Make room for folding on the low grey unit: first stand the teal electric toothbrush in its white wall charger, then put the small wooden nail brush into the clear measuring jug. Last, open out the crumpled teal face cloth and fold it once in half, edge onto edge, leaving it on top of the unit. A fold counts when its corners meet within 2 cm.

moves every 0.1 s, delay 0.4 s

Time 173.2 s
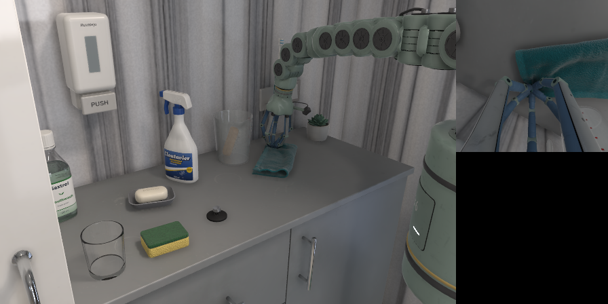C522 R542625572489598519403494476002t500492691i509497691m503504690r495507693l492497692e575528516

Rt500519490i473509485m485480486r518476482l528509483
Rt500498499i497501498m501501499r501498496l502501496
Rt500491501i507498501m507509502r495507499l492497499
Rt500490501i507498501m508511503r495507500l491497500
Rt500491501i507498500m508510502r495507500l492497500
Rt500497500i503499500m502503500r498503500l497499500
Rt500501500r500500499
Rt500505498i495502498m496495498r504495498l506502498
Rt500511496i485505494m490487494r510487494l515505494
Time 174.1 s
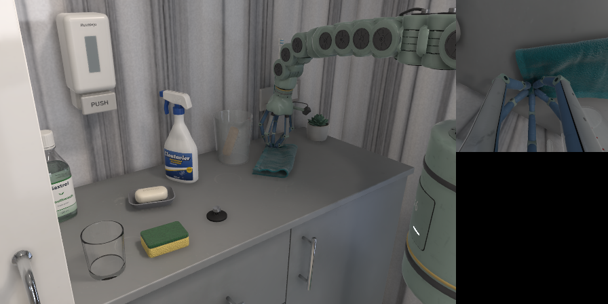C522 R542625572489598519403494475021t500483691i515495692m510513692r490513691l484495691e575528516

Rt500517493i477508490m486480490r514480490l523507490
Rt500513495r511485492
Rt500508498i489504496m494492497r506491497l510503497
Rt500501500i495502499m497496499r503495499l505502499
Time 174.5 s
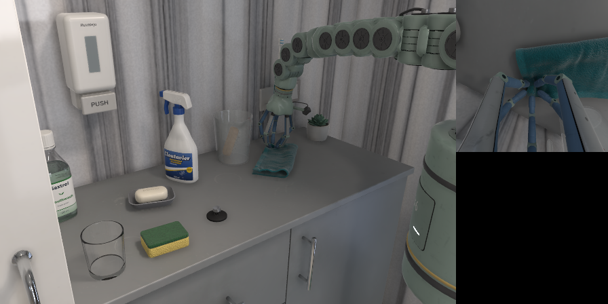C522 R542625572489598519403494475019t500484690i514495690m509512690r491512690l485495690e575528516

Rt500499501i498501500m499499500r502498500l502501500
Rt500498502i500500501m500500501r500500501l500500501
Rt500497502i501500501m501502501r499501501l499500501
Ri502500501m501502501r499501501l499500501e496503499
Rm501501501l499500501e494503497
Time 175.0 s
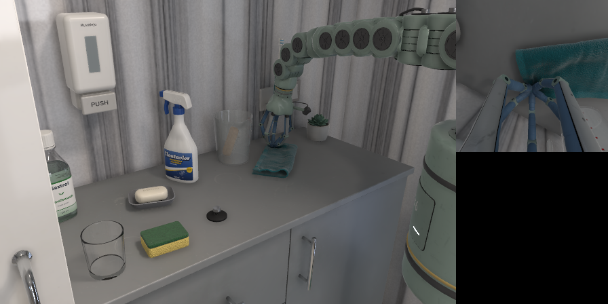C522 R542625572489598519403494475005t500490689i507498689m504506688r495507689l492497689e575528516

R499500500i501500501e493503496
R501492499t500490502i510497502m506508502r494508502l490497502
R501482498t500466504i533489504m520528504r480528504l467489504
R505472496499499499500t500450502i550484502m531543502r469543502l450484502
R505465494498499499500t500456499i545485499m528538499r472538499l456486499
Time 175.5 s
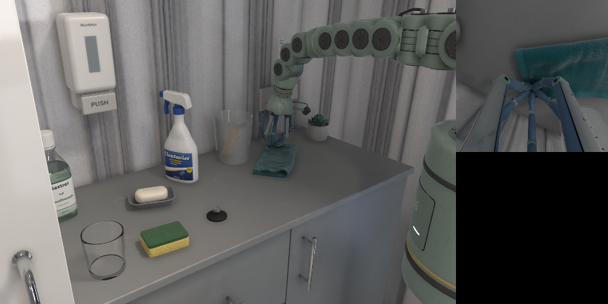C522 R542625572489598518403494475009t500489690i509497690m506509690r494508690l490497690e573528515

R510458492497498498500l464488496
R517453490495497496500i510497498l470490495
R517450485493496494500l472491495e506467495
R515451480492495492500l483495496e502473493
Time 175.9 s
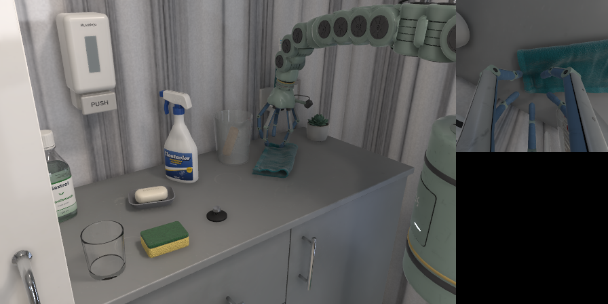C522 R543615569489598518403494475106t500440693i555482693m535548693r466547693l455485694e573516513

R512454474492495490500l503501501
R508454470491496488500l511504503
R505457467491496486500l512504503
R504459469491495486500
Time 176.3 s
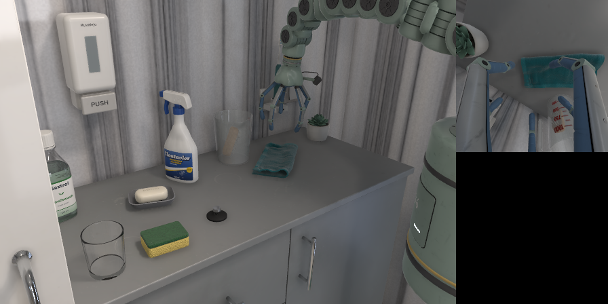C522 R550596562495599510405499470125t500432692i565479691m541556691r460555691l423475688e576500511

R504466474493496489500
R503476480494497492500
R502487487496499494500
hold
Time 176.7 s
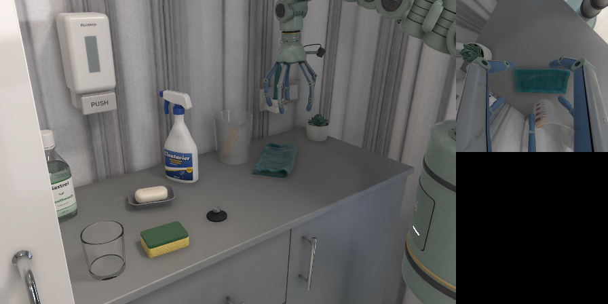C522 R554578549512599500408511464125t500432692i565479691m541556691r460556691l433478691e571492505

R501500499499500499500
hold
hold
hold
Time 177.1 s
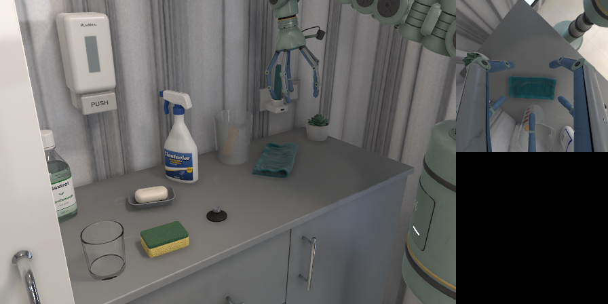C522 R555571543520598496410517461125t500432692i565479691m541556691r460556691l434479691e567492504

hold
hold
hold
hold
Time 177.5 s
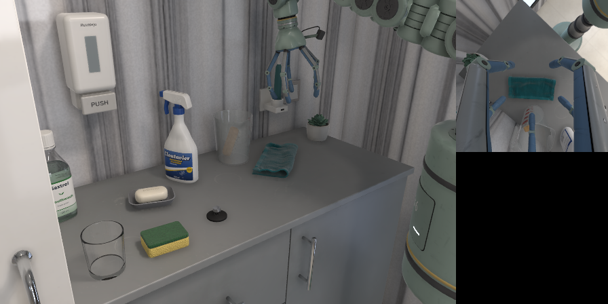C522 R555571543520598496410516461125t500432692i565479691m541556691r460556691l434479691e567492504

hold
hold
hold
hold
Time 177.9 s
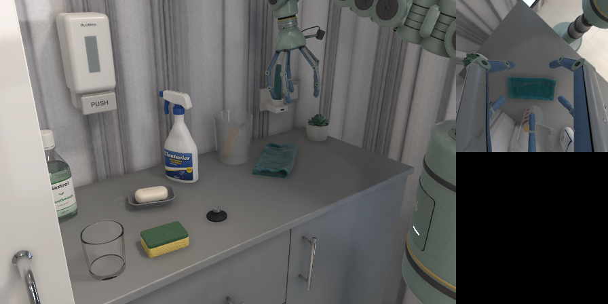C522 R555571543520598495410516461125t500432692i565479691m541556691r460556691l434479691e567492504

hold
hold
hold
hold
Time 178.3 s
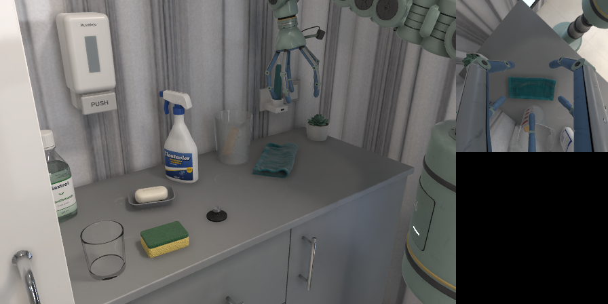C522 R555571543520598495410516461125t500432692i565479691m541556691r460556691l434479691e567492504

done
